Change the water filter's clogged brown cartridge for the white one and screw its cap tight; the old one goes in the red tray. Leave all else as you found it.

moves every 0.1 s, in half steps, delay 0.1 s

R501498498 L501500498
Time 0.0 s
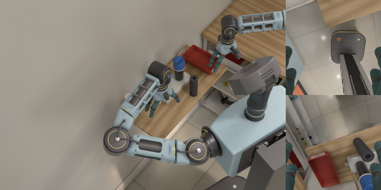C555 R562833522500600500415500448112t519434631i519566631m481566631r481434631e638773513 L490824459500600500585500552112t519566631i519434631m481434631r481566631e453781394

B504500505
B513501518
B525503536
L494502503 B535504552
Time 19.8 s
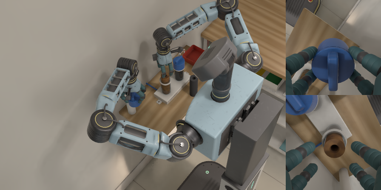C555 R493848525500600500528500404049t519467631i519533631m481533631r481467631e564779551 L456839478500600501400500509041t519528631i519470631m481471631r481529631e441774405

L416498384499486502500
R501500498 L418500388497488501500
L423500393498488499500
L435502411497490501500
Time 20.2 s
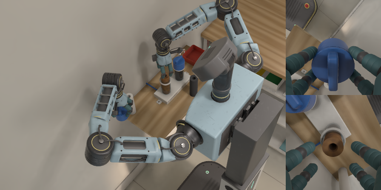C555 R492848524500600500528500404049t519467631i519533631m481533631r481467631e563779550 L442838460500600501400500502041t519528631i519470631m481471631r481529631e440777385

L453500432
L472500459
Li501523493m501523492r501477492
Li501523493m501523492r501477492
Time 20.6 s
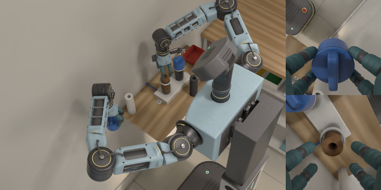C555 R492848524500600500528500404049t519467631i519533631m481533631r481467631e563779550 L435839449500600500400500499041t519528631i519470631m481471631r481529631e441781373

Li501523493m501523492r501477492
Lt499486496i501523493m501523493r501477493
Li501523493m501523493r501477493
Li501523493m501523493r501477493
Li501523493m501523493r501477493
R504498500 Li501523493m501523493r501477493
R505500503 L504498500i501523493m501523493r501477493
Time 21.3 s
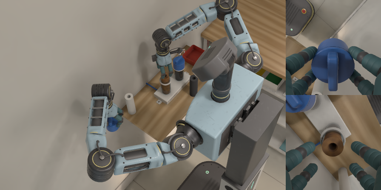C555 R492848524500600500528500404049t519467631i519533631m481533631r481467631e563779550 L434839449500600500400500499041t519528631i519470631m481471631r481528631e441781373

Li501523493m501523493r501477493
Li502523493m502523493r502477493
Li502523493m502523493r502477493
Li502523493m502523493r502477493
L503500499i502523493m502523493r502477493
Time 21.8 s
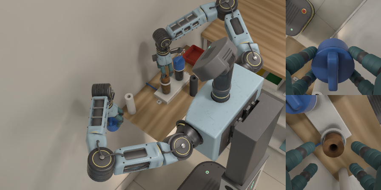C555 R493848525500600500528500404049t519467631i519533631m481533631r481467631e563779550 L434839449500600500400500499041t519528631i519470631m481471631r481528631e441781373

Li502523493m502523493r502477493
R501508498t500505500i500495500m500495500r500505500 Li502523493m502523493r502477493
R499522497 Li502523493m502523493r502477493
R499540497t500505500i500495500m500495500r500505500 Li502523493m502523493r502477493
R499554497499500502500t500505500i500495500m500495500r500505500 Li502523493m502523493r502477493
R500556496t500505500i500495500m500495500r500505500e484518500 Li502523493m502523493r502477493
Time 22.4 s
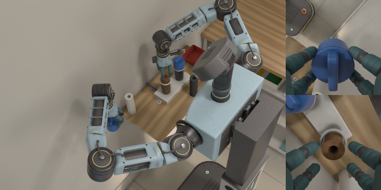C555 R492851525500600500528500404041t519472631i519529631m481529631r481471631e562780550 L435839449500600500400500499041t519528631i519470631m481471631r481528631e441781373

R502546497t500505500i500495500m500495500r500505500 Li502523493m502523493r502477493
R502532497t500505500i500495500m500495500r500506500 Li502523493m502523493r502477493
R503518499t500505500i500495500m500495500r500505500 Li502523493m502523493r502477493
Rt500505500i500495500m500495500r500505500 Li502523493m502523493r502477493
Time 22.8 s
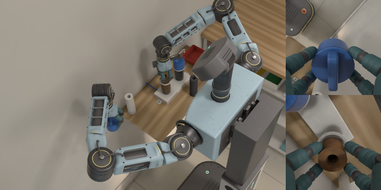C555 R492860524500600500528500404029t519478631i519523631m481523631r481477631e561782551 L435839449500600500400500499041t519528631i519470631m481471631r481528631e441781373

Rt500505500i500495500m500495500r500505500 Li502523493m502523493r502477493
Rt500502500i500495500m500495500r500505500 Li502523493m502523493r502477493
Ri500499500m500499500r500501500 Li502523493m502523493r502477493
Rt500505498i500492497m500492497r500508497 Li502523493m502523493r502477493
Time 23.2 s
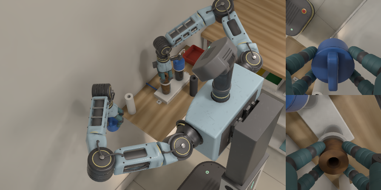C555 R492860524500600500528500404022t519481631i519519632m481519632r481481632e561783551 L435839449500600500400500499041t519528631i519470631m481471631r481528631e441781373

Rt500510496i500485494m500485494r500515494 Li502523493m502523493r502477493
Rt500514494i500479491m500480491r500520491 Li502523493m502523493r502477493
Rt500509497i500487495m500487495r500513495 Li502523493m502523493r502477493
Rt500508498 Li502523493m502523493r502477493
Li502523493m502523493r502477493
Li502523493m502523493r502477493
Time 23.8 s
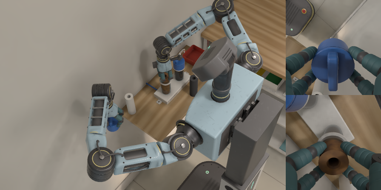C555 R492860524500600500528500404018t519483630i519518631m481517630r481483630e561783551 L434839449500600500400500499041t519528631i519470631m481471631r481528631e441781373

R503486499 Li502523493m502523493r502477493
R503464499 Li502523493m502523493r502477493
R503432499 Li502523493m502523493r502477493
R501400498 L503498499i502523493m502523493r502477493
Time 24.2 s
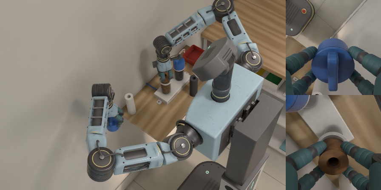C555 R492860524500600500528500404018t519483631i519518631m481517630r481483630e561782551 L434839449500600500400500499041t519528631i519470631m481471631r481528631e441781373

R501376498t499508497i500486495m500487495r500513495 Li503523493m503523493r503477493
R501360498t499510496i500484494m500485494r500515494 Li503523493m503523493r503477493
R504352500t499511496i500482493m500483493r500517493e514448483 Lt498486497i503523493m503523493r503477493
R509350505m500482493r500518493e515446481 Li503523493m503523493r503477493
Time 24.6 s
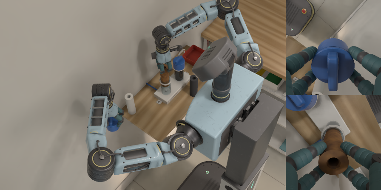C555 R492841524499600500528500404018t519483630i519518631m481517630r481483630e564776550 L435839449500600500400500499041t519528631i519470631m481471631r481528631e441781373

R522356519 Li503523493m503523493r503477493
R540368539 Li503523493m503523493r503477493
R562396562 Li503523493m503523493r503477493
R582432583 Li503523493m503523493r503477493
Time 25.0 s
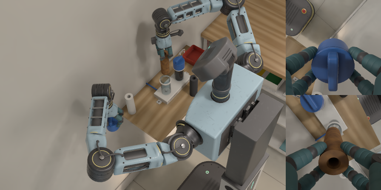C555 R493821526499600500528500404018t519483630i519517631m481517630r481484630e569769548 L434839449500600500400500499042t519528631i519471631m481471631r481528631e441781373

R595470597501500498500 Li503523493m503523493r503477493
R602502605 Li503523493m503523493r503477493
R603522606 Li503523493m503523493r503477493
R603534606 Li503523493m503523493r503477493
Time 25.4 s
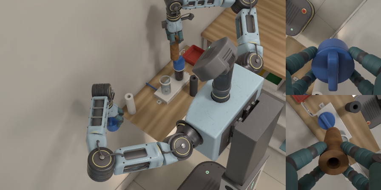C555 R505811538499600500528500404018t519483630i519517631m481517630r481484630e582772550 L435839449500600500400500499042t519528631i519471631m481471631r481528631e441781373

R603542603e590552500 Li503523493m503523493r503477493
R601548602 Li503523493m503523493r503477493
R597558600 Li503523493m503523493r503477493
R591574595 Li503523493m503523493r503477493
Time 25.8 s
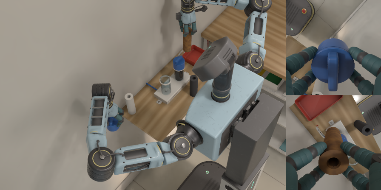C555 R521816555499600500528500404018t519483630i519517631m481517630r481484630e597780550 L435839449500600500400500499042t519528631i519471631m481471631r481528631e441781373

R583592585 Li503523493m503523493r503477493
R572608572 Li503523493m503523493r503477493
R558620556 Li503523493m503523493r503477493
R542630540 Li503523493m503523493r503477493
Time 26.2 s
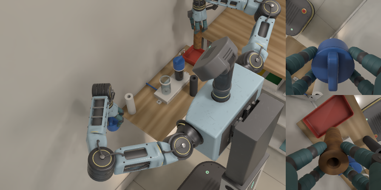C555 R536829572499600499528500404018t519483630i519517631m481517630r481484630e608790548 L435839449500600500400500499042t519528631i519471631m481471631r481528631e441781373

R528620523i501481492 Li503523493m503523493r503477493
R516600512 Li503523493m503523493r503477493
R509570505 Li503523493m503523493r503477493
R504540500 Li503523493m503523493r503477493
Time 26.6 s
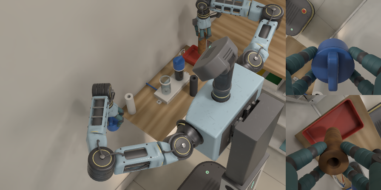C555 R541848577500600500528500404018t519483630i519517631m481517630r481484630e612795547 L435839449500600499400500498042t519528631i519471631m481471631r481528631e441781373

Li503523493m503523493r503477493
Li503523493m503523493r503477493
Li503523493m503523493r503477493
Li503523493m503523493r503477493
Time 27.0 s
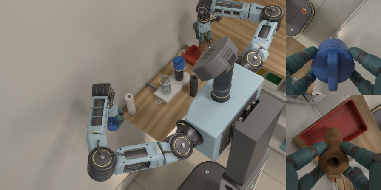C555 R542854577500600500528500404018t519483630i519517631m481517630r481484630e612796547 L435839449500600499400500499042t519528631i519471631m481471631r481528631e441781373

Li502523493m502523493r502477493
Li502523493m502523493r502477493
Li502523493m502523493r502477493
R500498496 Li502523493m502523493r502477493
Li502523493m502523493r502477493
Li502523493m502523493r502477493
Li502523493m502523493r502477493
Li502523493m502523493r502477493
Li502523493m502523493r502477493
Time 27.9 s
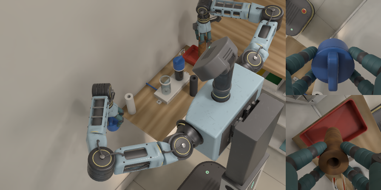C555 R542854577500600500528500404018t519483630i519517631m481517630r481484630e612796547 L435839449500600499400500499042t519528631i519471631m481471631r481528631e441781373

Li502523493m502523493r502477493
R501500498 Li502523493m502523493r502477493
R501516498 Li502523493m502523493r502477493
R501536498 Li502523493m502523493r502477493
R501556498 Li502523493m502523493r502477493
R501564498 Li502523493m502523493r502477493
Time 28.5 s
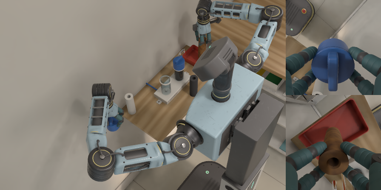C555 R542857577500600500528500404018t519483630i519517631m481517630r481484630e612796547 L435839449500600499400500499042t519528631i519471631m481471631r481528631e441781373

R501558498 Li502523493m502523493r502477493
R502544497 Li502523493m502523493r502477493
R502526497 Li502523493m502523493r502477493
Li502523493m502523493r502477493
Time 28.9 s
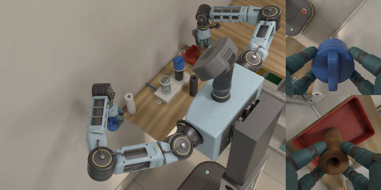C555 R542866577500600500528500404018t519483630i519517631m481517630r481484630e611797547 L435839449500600499400500499042t519528631i519471631m481471631r481528631e441781373

Li502523493m502523493r502477493
Li502523493m502523493r502477493
Li502523493m502523493r502477493
Li502523493m502523493r502477493
Rt499509497i501486495m501486495r501513495 Li502523493m502523493r502477493
R501498498t500503499i500495499m500495499r500504499 Li502523493m502523493r502477493
R501496498t500499500i500501500m500501500r500499500 Li502523493m502523493r502477493
R501492498t500497500i500503500m500503500r500497500 Li502523493m502523493r502477493
R501486498t500495500i500505500m500505500r500495500 Li502523493m502523493r502477493
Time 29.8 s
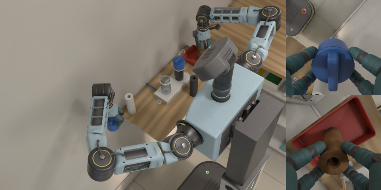C555 R542867577500600500528500404021t519482631i519519631m481518631r481482631e611797547 L435839449500600499400500499042t519528631i519471631m481471631r481528631e441781373

R501466498t500484500i500515500m500515500r500484500 Li502523493m502523493r502477493
R499444497t500484500i500516500m500516500r500484500 Li502523493m502523493r502477493
R490414490500502500500t500490500i500511500m500511500r500489500 Li502523493m502523493r502477493
R476396477500506500500i500504500m500504500r500496500 Li502523493m502523493r502477493
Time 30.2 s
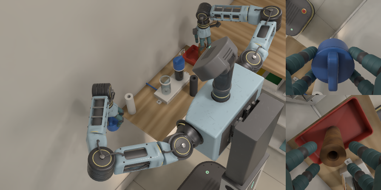C555 R542863577500600500528500404044t519470631i519529631m481529631r481471631e612797547 L435839449500600499400500499042t519528631i519471631m481471631r481528631e441781373

R449400456500512500500e468466512 Li502523493m502523493r502477493
R424420435499518502500 Li502523493m502523493r502477493
R402452418499524502500 Li502523493m502523493r502477493
R391476407499528502500 Li502523493m502523493r502477493
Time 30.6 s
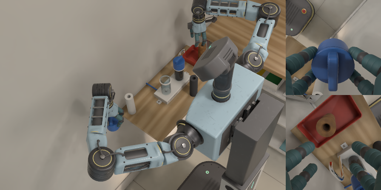C555 R533847570499600500522501402051t519467631i519533631m481533631r481467631e608793548 L435839449500600499400500498042t519528631i519471631m481471631r481528631e441781373

R385492402499528502500 Li502523493m502523493r502477493
R384498401500528504500e395458519 Li502523493m502523493r502477493
R383500398500528504500e387458513 Li502523493m502523493r502477493
R383502398499528506500e382460505 Li502523493m502523493r502477493
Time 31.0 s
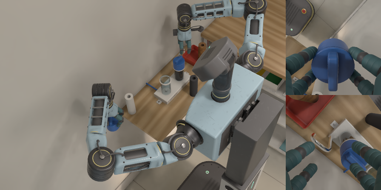C555 R515845556499600501506501400051t519467631i519533631m481533631r481467631e594786552 L435839449500600499400500499042t519528631i519471631m481471631r481528631e441781373

R383502398499528506500 Li502523493m502523493r502477493
R382502400499528506500 Li502523493m502523493r502477493
R382502400500528504500 Li502523493m502523493r502477493
R382502400500530504500 Li502523493m502523493r502477493
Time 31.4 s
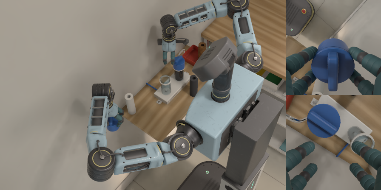C555 R499845542497600502493501400051t519467631i519533631m481533631r481467631e575780553 L435839449500600499400500499042t519528631i519471631m481471631r481528631e441781373

R383502398499530506500 Li502523493m502523493r502477493
R383502398501528507500 Li502523493m502523493r502477493
R383502398501528507500e372492438 Li502523493m502523493r502477493
R383502398502528505500 Li502523493m502523493r502477493
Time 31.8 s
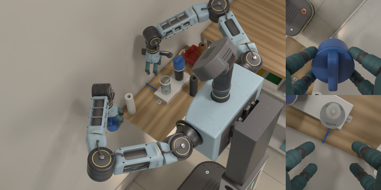C555 R480845527496600503477502403051t519467631i519533631m481533631r481467631e555778547 L434839449500600499400500499042t519528631i519471631m481471631r481528631e441781373

R382500400502528505500 Li502523493m502523493r502477493
R384504401502528505500 Li502523493m502523493r502477493
R391522407500526504500 Li502523493m502523493r502477493
R406542418500524504500 Li502524493m502523493r502477493
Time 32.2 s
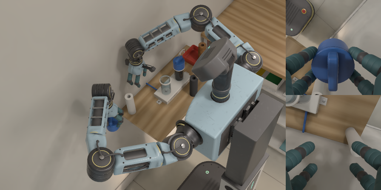C555 R461845512495600505462503407051t519467631i519533631m481533631r481467631e535778535 L434839449500600499400500499042t519528631i519471631m481471631r481528631e441781373

R435556441500516504500 Li502524493m502523493r502477493
R462556465500510504500 Li502523493m502523493r502477493
R485542485 Li502523493m502523493r502477493
Li502523493m502523493r502477493
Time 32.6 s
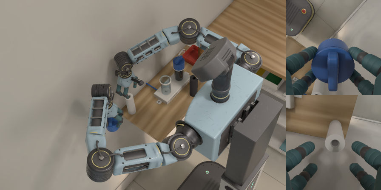C555 R448854501495600506453503412051t519467631i519533631m481533631r481467631e523784523 L434839449500600500400500498042t519528631i519471631m481471631r481528631e441781373

Li502524493m502523493r502477493
Li502524493m502523493r502477493
Li502523493m502523493r502477493
Li502523493m502523493r502477493
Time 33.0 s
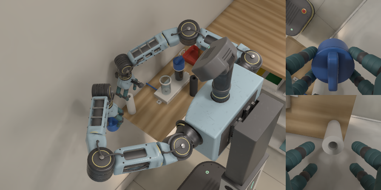C555 R448856500494600505452502412051t519467631i519533631m481533631r481467631e522785522 L434839449500600500400500499042t519528631i519471631m481471631r481528631e441781373

Li502523493m502523493r502477493
Li502524493m502523493r502477493
R505500503 Li502524493m502523493r502477493
Li502524493m502523493r502477493
Li502523493m502523493r502477493
R503498502 Li502523493m502523493r502477493
